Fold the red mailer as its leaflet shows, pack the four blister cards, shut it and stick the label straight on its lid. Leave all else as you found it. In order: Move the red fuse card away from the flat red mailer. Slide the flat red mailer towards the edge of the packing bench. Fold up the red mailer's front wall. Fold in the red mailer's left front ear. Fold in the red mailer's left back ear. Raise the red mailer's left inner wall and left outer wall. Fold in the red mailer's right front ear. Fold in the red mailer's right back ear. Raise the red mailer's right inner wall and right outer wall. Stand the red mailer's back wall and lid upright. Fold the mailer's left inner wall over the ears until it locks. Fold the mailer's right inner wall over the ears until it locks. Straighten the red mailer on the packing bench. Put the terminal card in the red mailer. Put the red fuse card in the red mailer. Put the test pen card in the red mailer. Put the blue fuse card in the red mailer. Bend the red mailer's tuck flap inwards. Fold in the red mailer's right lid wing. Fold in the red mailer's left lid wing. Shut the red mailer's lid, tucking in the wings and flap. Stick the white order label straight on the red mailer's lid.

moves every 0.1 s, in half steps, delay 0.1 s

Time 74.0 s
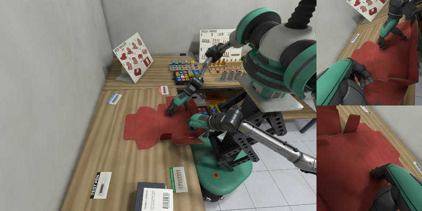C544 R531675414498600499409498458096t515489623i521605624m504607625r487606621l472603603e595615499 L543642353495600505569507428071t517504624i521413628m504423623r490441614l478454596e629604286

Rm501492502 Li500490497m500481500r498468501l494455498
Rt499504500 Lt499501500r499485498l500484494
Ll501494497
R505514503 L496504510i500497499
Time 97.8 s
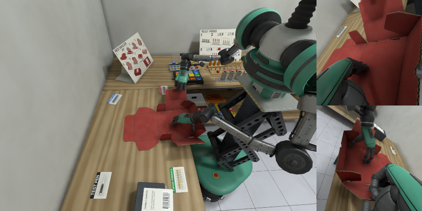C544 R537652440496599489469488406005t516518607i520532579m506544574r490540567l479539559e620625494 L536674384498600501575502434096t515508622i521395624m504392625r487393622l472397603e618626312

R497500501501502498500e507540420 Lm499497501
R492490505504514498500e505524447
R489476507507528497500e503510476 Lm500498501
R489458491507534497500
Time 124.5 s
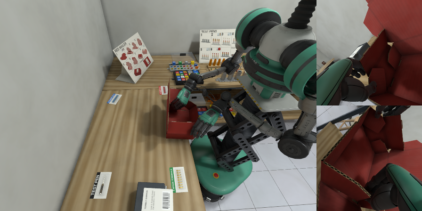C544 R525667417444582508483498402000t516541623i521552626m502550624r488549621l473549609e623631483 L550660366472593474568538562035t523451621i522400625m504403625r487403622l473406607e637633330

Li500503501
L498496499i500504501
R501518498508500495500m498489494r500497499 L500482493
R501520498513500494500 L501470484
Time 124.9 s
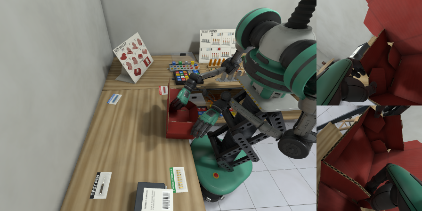C544 R525667417444582508482498402000t516540623i521552626m507551625r488549622l473549609e623631482 L550659366472593474568538562034t523452621i521403626m504403625r487403622l473406607e638633330

R501520498517500496500 L498476468i500502500
R501522498517500496500 L497490456
R501522498515500495500 L497498456
R501524498513500494500t506541474i497472485r501495498 L496500465e506488468
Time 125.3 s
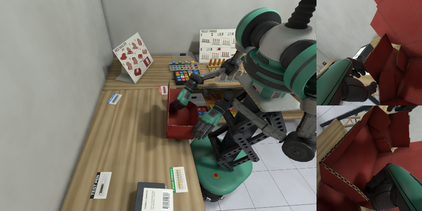C544 R525667416444581517482508402000t516540623i521552626m502549624r488547621l473549609e621632479 L551655358472593474568538562032t523452621i521405626m504403625r487403622l473406607e640631324

R502524501510500495500 L495500474e501492475
R502524501508498495500 L496500481e503494483
L497500489e503498492
hold
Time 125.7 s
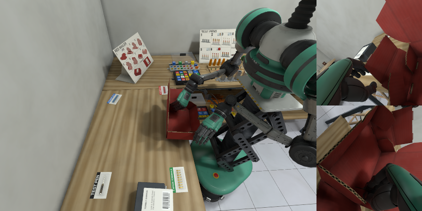C544 R525667416444580521482513402000t516540624i521552626m502548624r488545621l473549609e620632478 L550655353472593474568538562032t523452621i521405626m504403625r487403622l473405607e640630320

R501524503503500495500
hold
Lt496517503i500515499m500514500r500516500l500509502
Lt492540503i500508500m500511500r500510500l500507502
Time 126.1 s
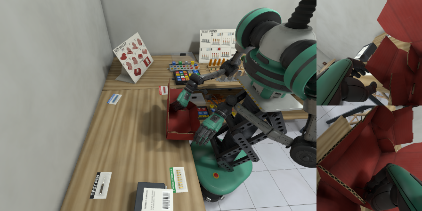C544 R525667416445580522482514403000t516540624i521552626m502548624r488545621l473549609e620632478 L550655353472592474568538562032t523455622i521409626m504406625r487407622l473408608e640630320

Lt492541503i499500500m500502500r500502499l500499500
Lt495535500i499487500m500490500r500489500
Lt498525499i500483499m500484500r500484500l500488496
Lt500518498i500488499m500486500r500485500l499487494
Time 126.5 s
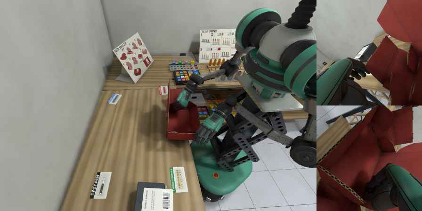C544 R525667416445580521482514403000t516540624i521552626m502548624r488545621l473549609e620632478 L550655353472592474568538562083t515501625i521402626m504404625r487403622l473407608e640630320

Lm500490500
Lt500505499i500497499l499493496
Lr500498500
Lr500499500
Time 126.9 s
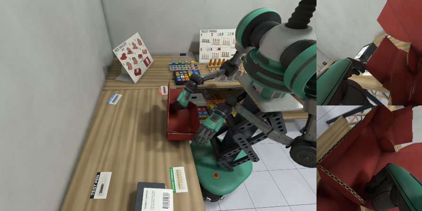C544 R525667416445580521482514403000t516540624i521552626m502548624r488545621l473549609e620632478 L550655353472592474568538562096t515512623i521395624m504394625r487394622l472396602e640630320

hold
L497502498500502500500
L490508494501514498500
L484516492501526498500
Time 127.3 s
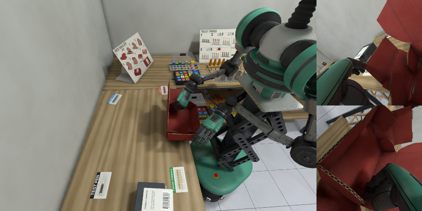C544 R525667416445580521482514403000t516540624i521552626m502548624r488545621l473549609e620632478 L550656352471593476571538559096t515512623i521394624m504394625r487393622l472396602e641629318

L480518490501530498500i500501501
L481518493502530497500
L482520506502530497500
L486518519502526497500
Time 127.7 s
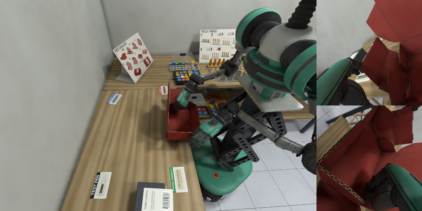C544 R525667416445580522482514403000t516540624i521552626m502548624r488545621l473549609e620632478 L546660352468593484583536542096t515512623i521396625m504394625r487393622l472396602e641624308

L491512534502518497500i501498500
L494506543e486514519
L491502541499492502500i501498499
L486500534497476505500
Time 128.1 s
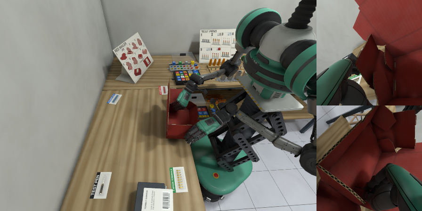C544 R525667416445580522482514403000t516540624i521552626m502548624r488545621l473549609e620632478 L544661360468594486586535538096t515512623i521395624m504394625r487393622l472396602e638627312

L484500533496468507500i500501500
L485498528496468507500i500502501
L489498517498480503500
L494500506
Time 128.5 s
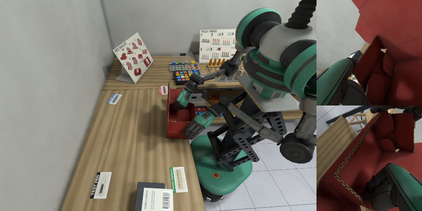C544 R525667416445580521482514403000t516540624i521552626m502548624r488545621l473549609e620632478 L542661365468592477575540553096t514513623i522396625m504394625r487393622l472396602e635633327

Lt502499500i500498499
hold
hold
Lt502500500
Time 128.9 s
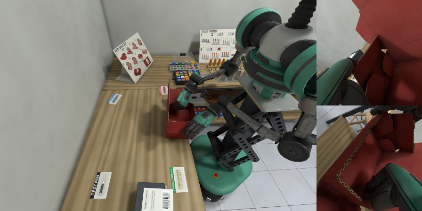C544 R525667416445580522482514403000t516540624i521552626m502548624r488545621l473549609e620632478 L542661365468592477575540554096t515512623i522394624m504394625r487393622l472396602e634633327

hold
Lt501499501i499501500
Lt502496502i499504502m500504500r500504500l501505503
Lt505476502i499511503m500508500r500506500l501506504
Li500512502m500507500r500506500l500505503
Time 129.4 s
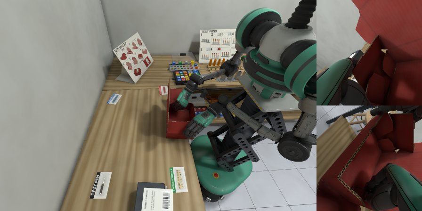C544 R525667416445580521482514403000t516540624i521552626m502548624r488545621l473549609e620632478 L542661365468592477575539554094t518507625i521398625m504398625r487397622l472399604e634633327

Li501506501r500504500l500502501
hold
Li502501499
Li502500499
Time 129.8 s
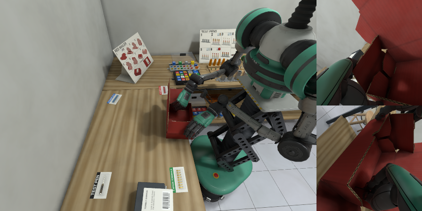C544 R525667416445580522482514403000t516540624i521552626m502548624r488545621l473549609e620632478 L542661365468592477575539554075t520493625i521403626m504401625r487401622l473403606e634633327

Li501499499
hold
hold
L496500502499502502500
L496498502497506505500
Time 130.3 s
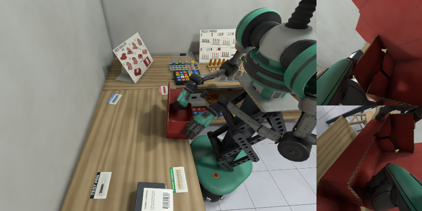C544 R525667416445580522482514403000t516540624i521552626m502548624r488545621l473549609e620632478 L542661365467592477575540553076t520492625i522402625m504401625r487401622l473403606e634633327

L496498502495506504500
L495498504497508505500
L496496507495518508500
L497496508494528510500
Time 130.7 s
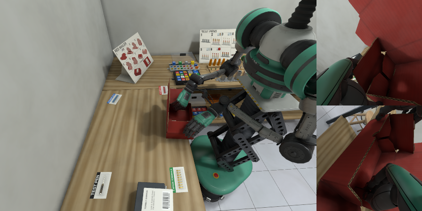C544 R525667416445580521482514403000t516540624i521552626m502548624r488545621l473549609e620632478 L542660366461589477577546545076t519492625i522401625m504401625r487401622l473403606e635632323

L496496507496534510500
L494498506497536508500e498474440
L494498506499536506500e493470439
L494500506499536502500e494466442
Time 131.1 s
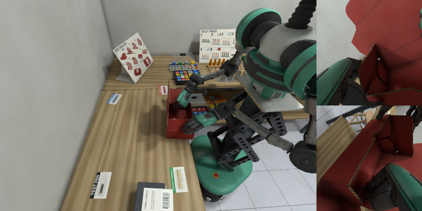C544 R525667416445580522482514403000t516540624i521552626m502548624r488545621l473549609e620632478 L541659367450586486582552523076t520492625i520401624m504401625r487401622l473403606e635626310

L492500505501536498500e493464444
R503526502 L492502505500536496500i501502502e487462445
L492504505500536493500i503507503
L491506504499536490500i504509503
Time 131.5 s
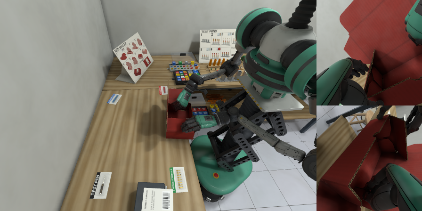C544 R525667416444580522482514403000t516540624i521552626m502548624r488545621l473549609e620632478 L540659369450587499587550501076t521492625i519401626m504401625r487401622l473403606e633618299

L490508505500536486500i506509502
R502524501 L490510505498534485500i507507502
R501518503 L491512504493524484500i507504501
R499510502 L493512503488512485500
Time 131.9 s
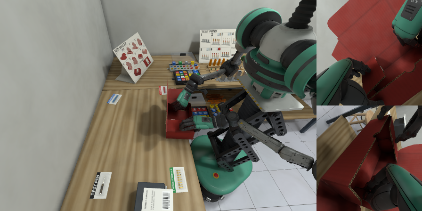C544 R525667416445580522482514403000t516540624i521552626m502548624r488545621l473549609e620632478 L539660370459591507589541480073t522492625i525405627m504401625r487401622l473403606e628611292

R498502499 L493512503484506488500
R497496498 L493512503483506489500i494496498
R497496498 L494510501489504491500i491491496
L498508499i491492496m501503501
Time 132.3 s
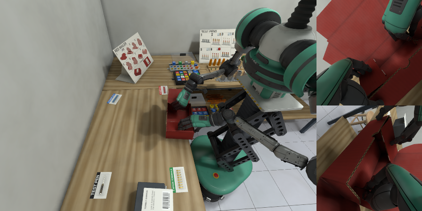C544 R525666416446581522483515403000t517540624i522553626m502548624r488545621l473549609e619632478 L539661370465594500590533473075t521491625i521402625m504400625r487401622l473403606e624612292

L499508497i495496498m501505501
Li501502501m501507501
L498508496498500496500t500498500m501506501
L496504495495504485500t500499500i501500500m500502500l500499500
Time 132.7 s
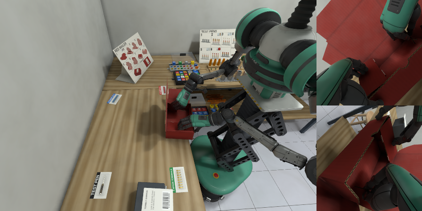C544 R525666416446581522483515403000t517540624i522553626m502548624r488545620l473549609e619632477 L539661370466594500590533472076t521491625i519400624m504400625r487401622l473403606e623612292

L496500495491508476500t500501500i499498499m500499500r500499500
L494498494490510470500i498496499m500498500r500498500
L494498494488512469500t500502500i499496499m500497500r500497500l500498499
L494498491491522476500t500502500m500497500r500498500
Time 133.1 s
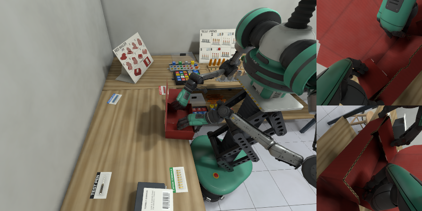C544 R525666416446581522483515403000t517540624i522553626m502548624r488545620l473549609e619632477 L539660370482598495592515464081t522493625i517396623m503397624r487398622l472402605e616609291

L491502488494532482500i500500499r500499500l500499500
L491502485497534486500t499501500i500502500m500499501r500499500l500501501
L491502485497534486500i500502500
L491502485497536486500
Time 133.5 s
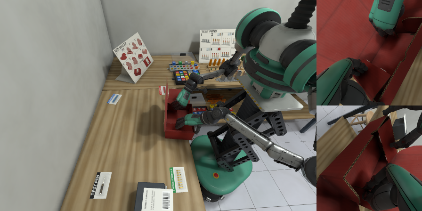C544 R525666416446581522483515403000t517540624i522553626m502548624r488545621l473549609e619632477 L538659367490599495581505442086t522496625i517397623m503394624r487396622l473402606e611602287

Rt503541474r501497498 L490502486497538489500
L487504490499538490500t499499500m501502501r500501501
L485506493501536494500m501502501r500501500
L483504494502536497500m501503501
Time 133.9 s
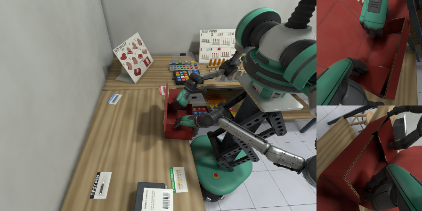C544 R525666416446581522483515403000t517540624i522553626m502548624r488545620l473549609e619632477 L535659365494600497562501421084t521495625i517397623m504395625r487397622l472402606e607597286

L485504493500538496500
L484504495501538494500
L486506496503536495500r500502500
L486504496502536497500t501500500r500503500
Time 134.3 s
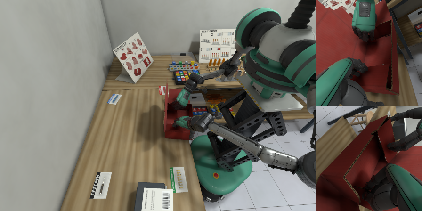C544 R525666416446581522483515403000t517540624i522553626m502548624r488545620l473549609e619632477 L532660364497600500538501407083t521495625i517397623m504396625r487398622l472402606e602596287

L484504495501538498500m500501500r500504500
L486504496502538497500r500504500
L486504496502538497500r500504500
L484504495501538498500
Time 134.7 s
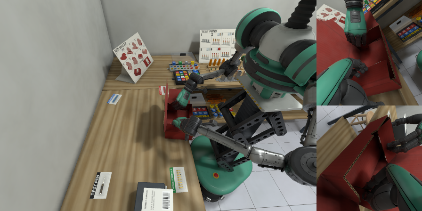C544 R525666416446581522483515403000t517540624i522553626m502548624r488545620l473549609e619632477 L529660364499600503510503401083t521495625i517397623m504396625r488403622l472402606e596598292

L486504496501534498500
L492502497501520498500
hold
L500500500498502499500
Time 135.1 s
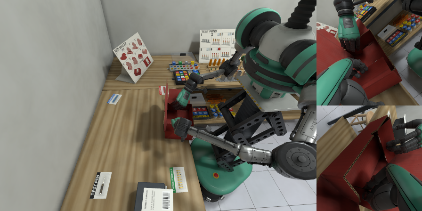C544 R525666416446581522483515403000t517540624i522553626m502548624r488545620l473549609e619632477 L527661363500600504494504400083t521495625i517397623m504396625r487404622l472402606e592599295

Lm500500499
hold
L497502501t494498500i504511503m500503500r500503500
Rt502541474m503491494 L494506506497502501500t494492500i504516503m500509501r500509500l500504502
L491508511497504501500t495489500i503518502m500514501r500512500l500507503
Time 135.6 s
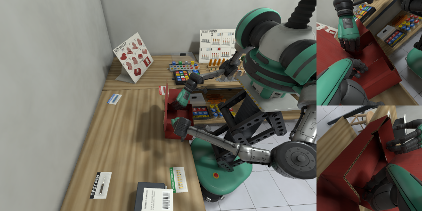C544 R525666416446581522483515403000t517540624i522553626m502548624r488545620l473549609e619632477 L527661363500600504493504400079t519494625i520402624m504397625r488405621l472402606e591599296

L494510510t498490499i501513500m500513500r500512500l500508503
L497510508t499498500i500512500m500512500r500512500l500511502
L500510504497500501500t500498500i499507500m500512500r500505500l500511501
L501508506t500498500i499498500m500512500r500498500l500510500
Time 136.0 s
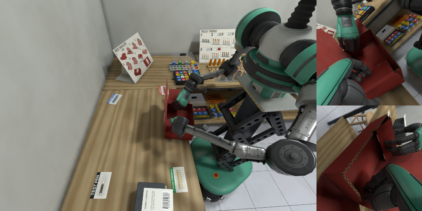C544 R525666416446581522483515403000t517540624i522553626m502548624r488545620l473549609e619632477 L526662366500600503491503400054t515484624i522417625m504414625r487420622l473414609e589600298

L501508506497500501500t500498500m500499500r500496500l500504500
L500510507t500502500i500501500m501500500r500501500
L501510506496500500500t500496500i500507500m501501500r500501500
L500510504t500495499
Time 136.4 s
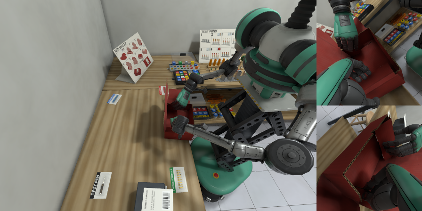C544 R525666416446581522483515403000t517540624i522553626m502548624r488545620l473549609e619632477 L526664367500600501491501400053t515484624i521416625m504416625r488419622l472420609e589601299

L499516502m500503500r500501500
L501524498
L500524496
L500524496r500501500e496500502
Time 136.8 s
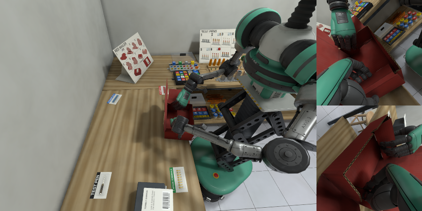C544 R525666416446581522483515403000t517540624i522553626m502548624r488545620l473549609e619632477 L526667367500600501491501400044t515479624i521420625m504418625r488420622l472420609e589602300

L500522496
L500520496
hold
L500516493
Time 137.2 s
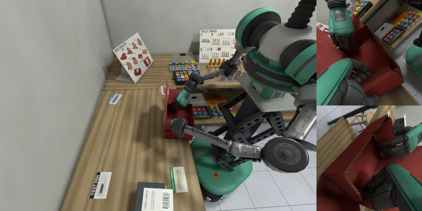C544 R525666416446581522483515403000t517540624i522552626m502548624r488545620l473549609e619632477 L526669368500600501491501400045t515479624i521419625m504419625r488420622l472420609e588602300

L500516493
hold
L500514493
L500508493
L500500493i500503500
hold
